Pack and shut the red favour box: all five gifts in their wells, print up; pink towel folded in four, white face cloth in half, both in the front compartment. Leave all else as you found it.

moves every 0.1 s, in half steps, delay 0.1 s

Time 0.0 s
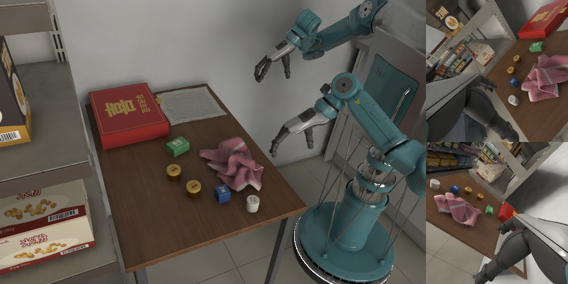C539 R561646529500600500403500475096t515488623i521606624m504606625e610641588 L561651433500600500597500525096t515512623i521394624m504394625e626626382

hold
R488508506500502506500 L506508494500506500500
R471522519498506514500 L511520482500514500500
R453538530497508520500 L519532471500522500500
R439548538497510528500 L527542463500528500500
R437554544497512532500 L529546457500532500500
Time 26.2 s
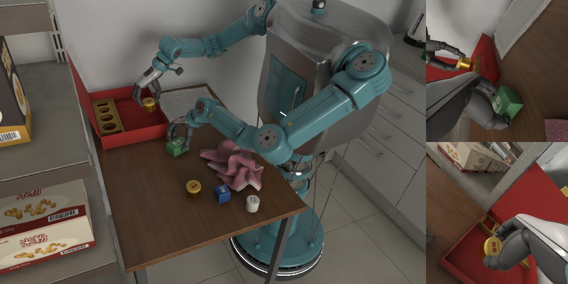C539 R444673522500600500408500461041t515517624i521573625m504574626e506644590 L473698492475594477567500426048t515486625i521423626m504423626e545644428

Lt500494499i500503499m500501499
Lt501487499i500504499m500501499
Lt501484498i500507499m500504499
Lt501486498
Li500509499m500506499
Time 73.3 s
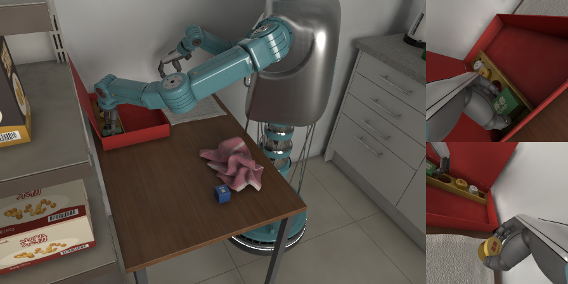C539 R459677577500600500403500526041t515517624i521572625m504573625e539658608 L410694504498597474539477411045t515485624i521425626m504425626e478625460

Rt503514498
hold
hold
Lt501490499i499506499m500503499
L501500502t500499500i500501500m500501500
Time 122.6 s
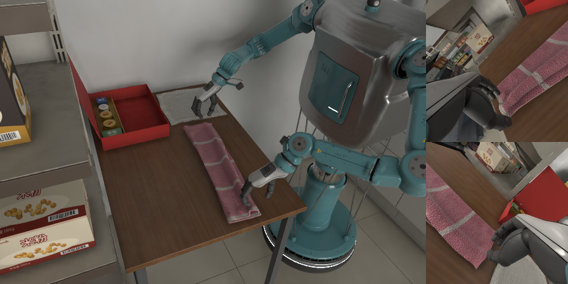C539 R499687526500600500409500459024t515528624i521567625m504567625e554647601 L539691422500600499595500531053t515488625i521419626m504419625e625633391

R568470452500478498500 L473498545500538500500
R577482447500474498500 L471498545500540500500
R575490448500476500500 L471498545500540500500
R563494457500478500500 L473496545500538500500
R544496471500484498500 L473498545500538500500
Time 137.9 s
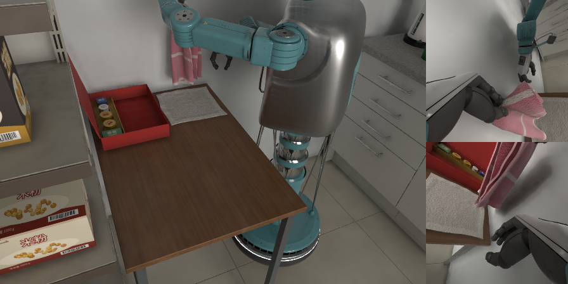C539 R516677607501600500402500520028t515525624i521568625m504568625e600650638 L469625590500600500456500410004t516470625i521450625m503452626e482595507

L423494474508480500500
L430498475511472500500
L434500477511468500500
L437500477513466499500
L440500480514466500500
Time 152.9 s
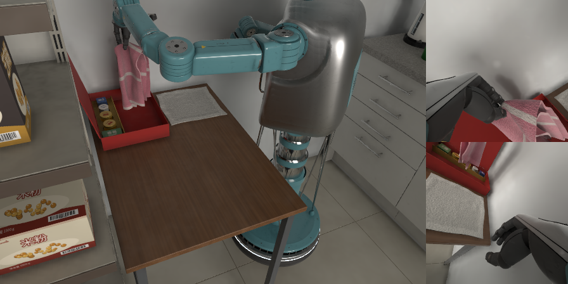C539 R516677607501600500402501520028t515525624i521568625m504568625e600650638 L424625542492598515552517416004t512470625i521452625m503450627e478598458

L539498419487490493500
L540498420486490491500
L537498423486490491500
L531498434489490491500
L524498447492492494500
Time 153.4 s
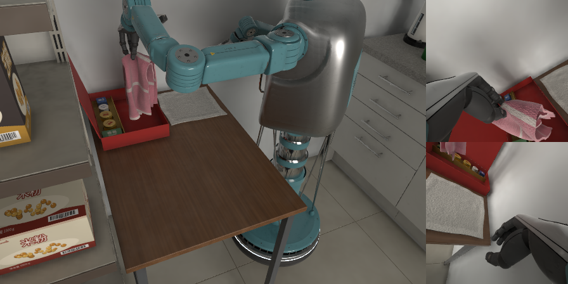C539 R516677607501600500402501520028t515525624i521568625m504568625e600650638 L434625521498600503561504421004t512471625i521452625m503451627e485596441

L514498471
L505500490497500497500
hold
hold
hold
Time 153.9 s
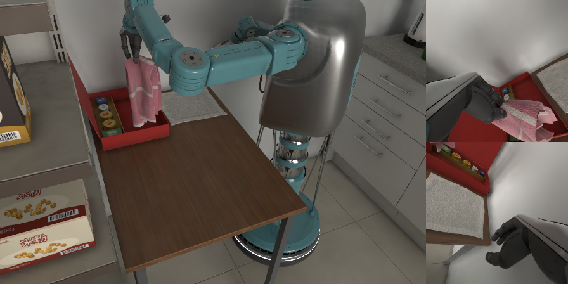C539 R516677607501600500402501520028t515525624i521568625m504568625e600650638 L437624515500600500563500422004t511471625i521452625m503451627e487596436

hold
hold
hold
hold
hold
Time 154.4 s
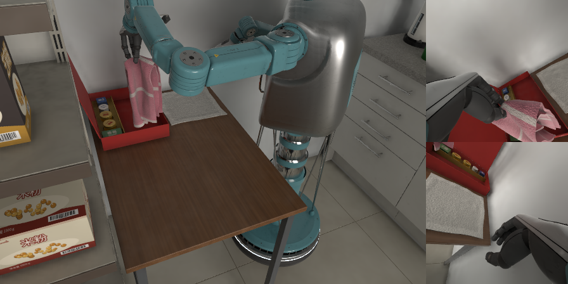C539 R516677607501600500402501520028t515525624i521568625m504568625e600650638 L437624515500600500563500422004t511471625i521452625m503451627e487596437

hold
hold
hold
hold
hold
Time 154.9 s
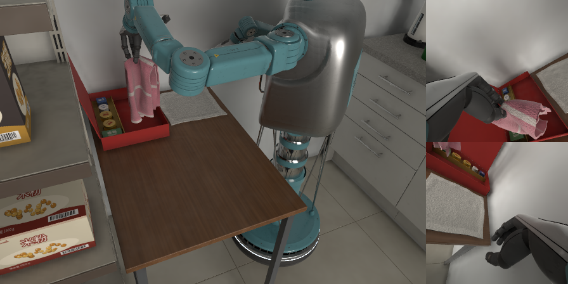C539 R516677607501600500402501520028t515525624i521568625m504568625e600650638 L437624515500600500563500422004t511471625i521452625m503451627e487596437

hold
hold
hold
hold
hold
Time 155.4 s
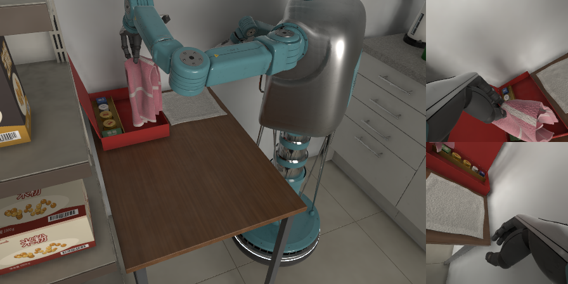C539 R516677607501600500402501520028t515525624i521568625m504568625e600650638 L437624515500600500563500422004t511471625i521452625m503451627e487596437

hold
hold
hold
hold
hold
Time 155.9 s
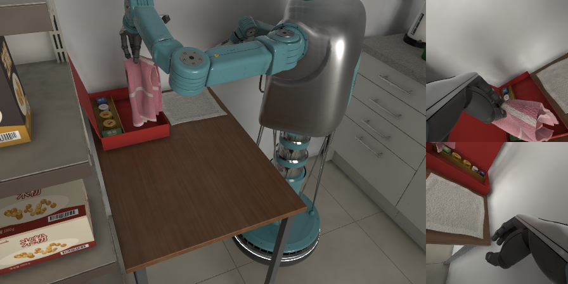C539 R516677607501600500402501520028t515525624i521568625m504568625e600650638 L437624515500600500563500422004t511471625i521452625m503451627e487596437

hold
hold
hold
hold
hold
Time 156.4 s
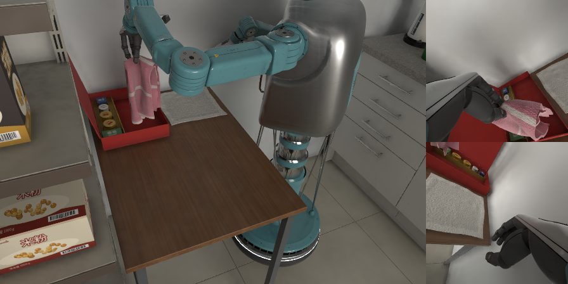C539 R516677607501600500402501520028t515525624i521568625m504568625e600650638 L437624515500600500563500422004t511471625i521452625m503451627e487596437

hold
hold
hold
hold
hold
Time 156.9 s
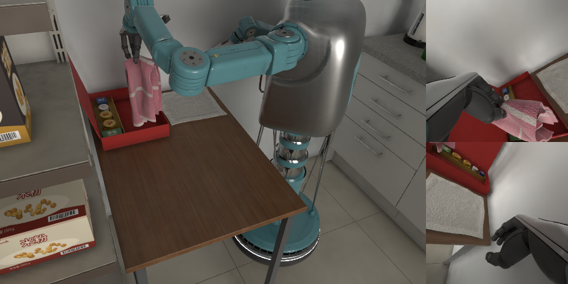C539 R516677607501600500402501520028t515525624i521568625m504568625e600650638 L437624515500600500563500422004t511471625i521452625m503451627e487596437

hold
hold
hold
hold
hold
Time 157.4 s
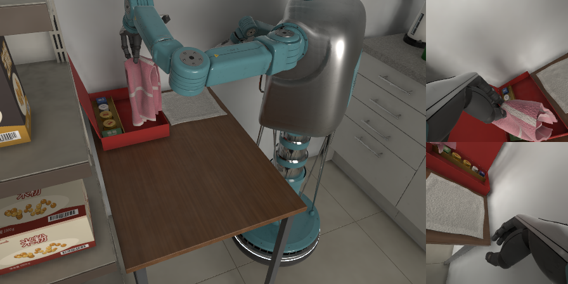C539 R516677607501600500402501520028t515525624i521568625m504568625e600650638 L437624515500600500563500422004t511471625i521452625m503451627e487596437

hold
hold
hold
hold
hold
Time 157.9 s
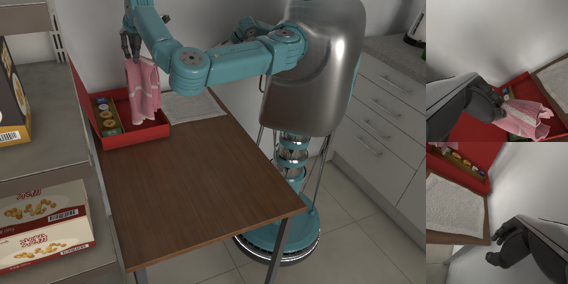C539 R516677607501600500402501520028t515525624i521568625m504568625e600650638 L437624515500600500563500422004t511471625i521452625m503451627e487596437

hold
hold
hold
hold
hold
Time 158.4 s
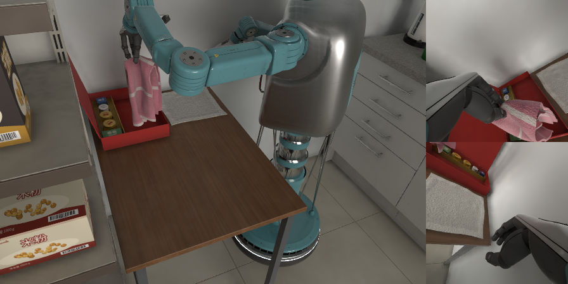C539 R516677607501600500402501520028t515525624i521568625m504568625e600650638 L437624515500600500563500422004t511471625i521452625m503451627e487596437

hold
hold
hold
hold
hold
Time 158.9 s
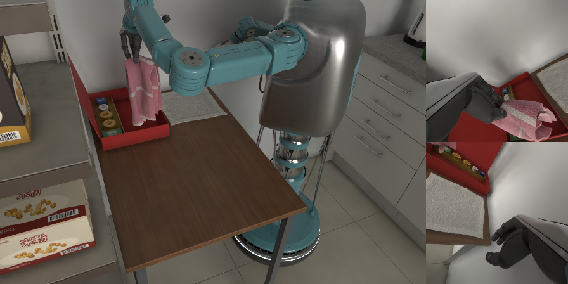C539 R516677607501600500402501520028t515525624i521568625m504568625e600650638 L437624515500600500563500422004t511471625i521452625m503451627e487596437

hold
hold
hold
hold
hold
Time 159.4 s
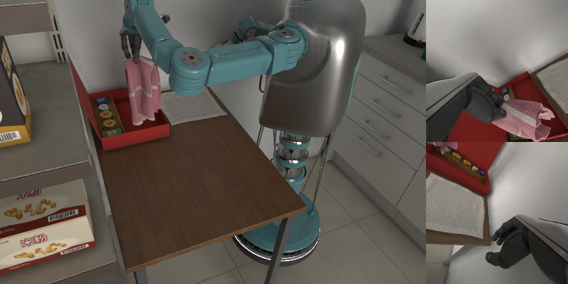C539 R516677607501600500402501520028t515525624i521568625m504568625e600650638 L437624515500600500563500422004t511471625i521452625m503451627e487596437

hold
hold
hold
hold
hold
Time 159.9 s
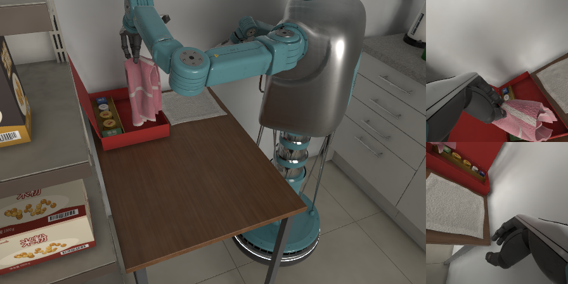C539 R516677607501600500402501520028t515525624i521568625m504568625e600650638 L437624515500600500563500422004t511471625i521452625m503451627e487596437

hold
hold
hold
hold
hold
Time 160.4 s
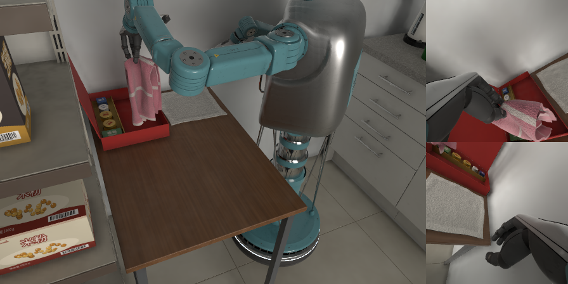C539 R516677607501600500402501520028t515525624i521568625m504568625e600650638 L437624515500600500563500422004t511471625i521452625m503451627e487596437

hold
hold
hold
hold
hold
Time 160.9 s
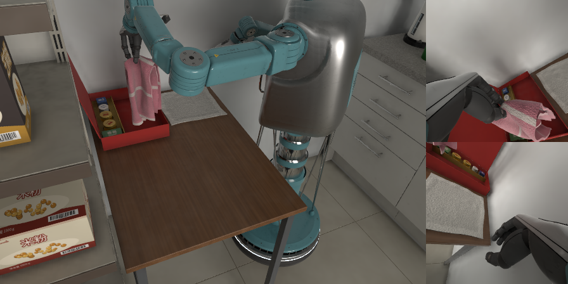C539 R516677607501600500402501520028t515525624i521568625m504568625e600650638 L437624515500600500563500422004t511471625i521452625m503451627e487596437

hold
hold
hold
hold
hold
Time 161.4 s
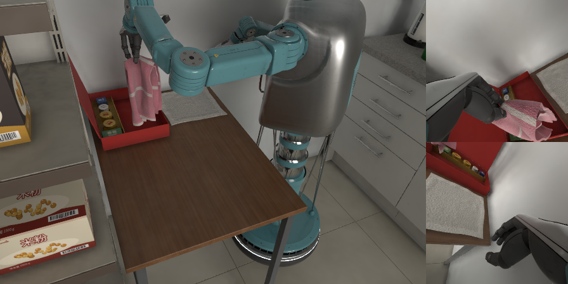C539 R516677607501600500402501520028t515525624i521568625m504568625e600650638 L437624515500600500563500422004t511471625i521452625m503451627e487596437

Le496518507
Le494536511
Le494536511
Le494536514
Le494540517
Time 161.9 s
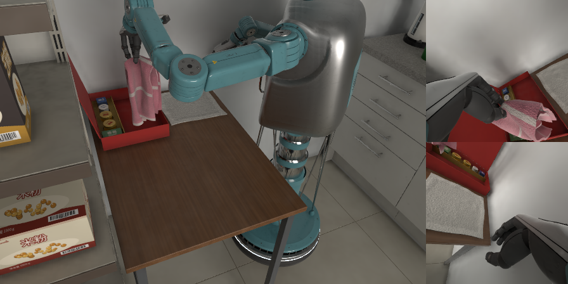C539 R516677607501600500402501520028t515525624i521568625m504568625e600650638 L436625515500600500563500422004t511471625i521452625m503451627e486601438

Le495540518
Le494542525
Le495544527
L501500501e495544530
Le496530525
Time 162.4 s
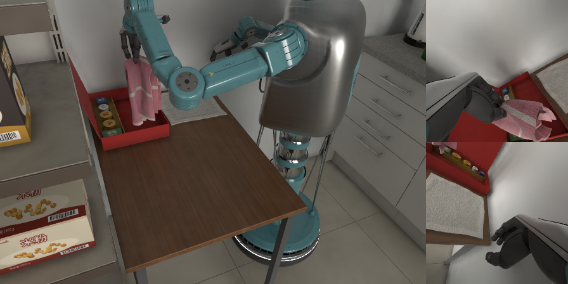C539 R516677607501600500402501520028t515525624i521568625m504568625e600650638 L437624515500600501563500422004t511471625i521452625m503451627e485612444

hold
hold
hold
hold
hold
hold
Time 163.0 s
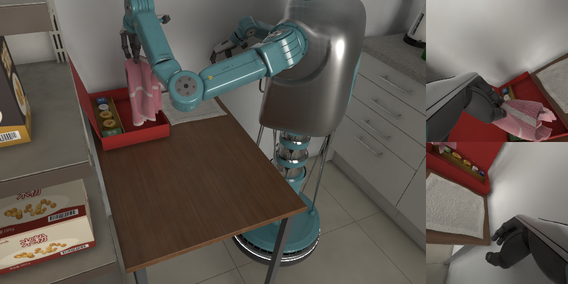C539 R516677607501600500402501520028t515525624i521568625m504568625e600650638 L437624515500600500563500422004t511471625i521452625m503451627e485616447

hold
L502500482500502500500
L507498463500504500500
L508496448500506500500
L510496438500508500500
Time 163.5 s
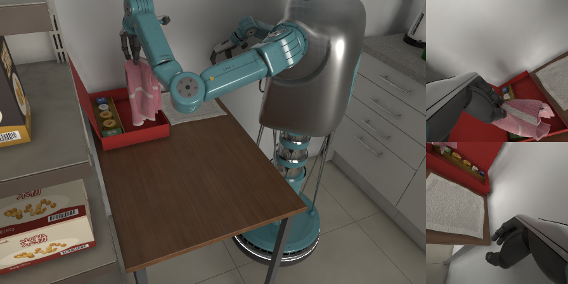C539 R516677607501600500402501520028t515525624i521568625m504568625e600650638 L437624512500600500562500421004t512471625i521452625m503451627e486616444

L512498434500508500500
L512498434500508500500
L512496434499510499500
L509498434499510499500
L509500437500508500500
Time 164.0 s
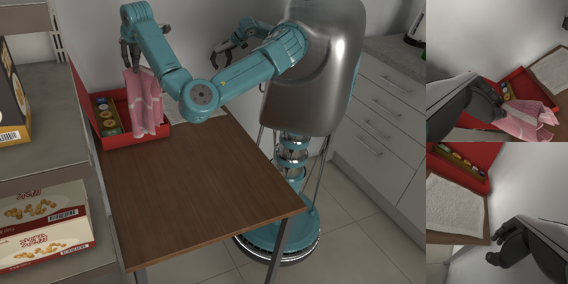C539 R516677607501600500402500520028t515525624i521568625m504568625e600650638 L440624495500600500556500417004t512471625i521452625m503451627e494613430

L510506441500506500500
L510520455497506500500
L505536470
L502552487500502500500
L499560501
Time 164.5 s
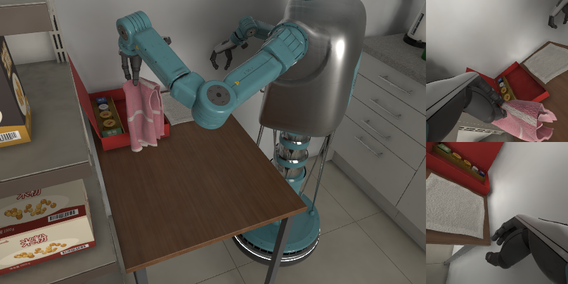C539 R516677607501600500402501520028t515525624i521568625m504568625e600650638 L442628481500600499551500414004t512471625i521452625m503451627e503608419

L498564516
L496564528
L496562540
L496560545
L496558548
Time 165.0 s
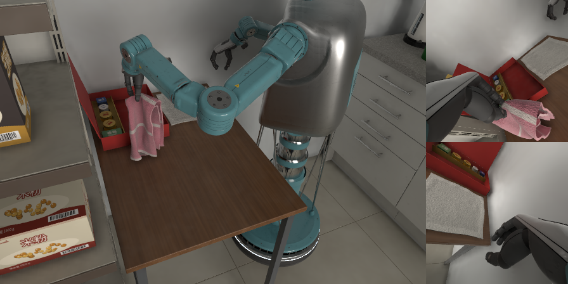C539 R516677607501600500402501520028t515525624i521568625m504568625e600650638 L442644486500600500550500414004t512471625i521452625m503451627e505613420

L494556549
L493552554500500503500
L490546559503498506500
L491540563503496506500
L491536566503496506500
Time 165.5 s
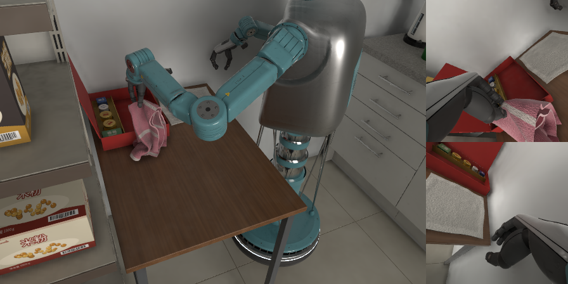C539 R516677607501600500402501520028t515525624i521568625m504568625e600650638 L440658500498600501551501414004t512471625i521452625m503451627e500625428

L490534568503498509500
L488536566503498509500
L487536565504496510500
L487536565504496510500
L487536565504496513500
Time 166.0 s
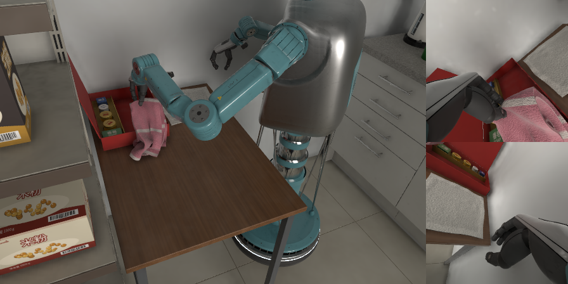C539 R516677607501600500402501520028t515525624i521568625m504568625e600650638 L436668518491600503553507416004t512471625i521452625m503451627e497635441

L484534565504496513500
L481532565504496513500
L481532565505496514500
L481534559507496513500
L482536556505498511500
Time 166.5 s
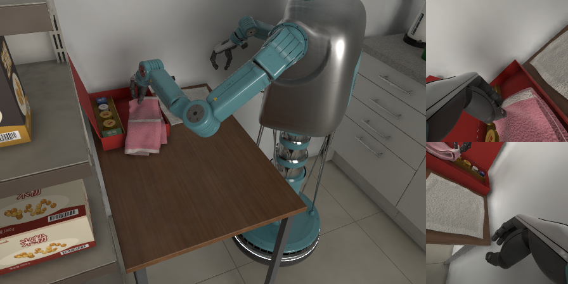C539 R516677607501600500402501520028t515525624i521568625m504568625e600650638 L431677535481598506555516418004t512470625i521452625m503450627e496643455

L480534555505498511500
L479534553505498511500
L477534552505498511500
L477534552507500510500
L479532550505500509500
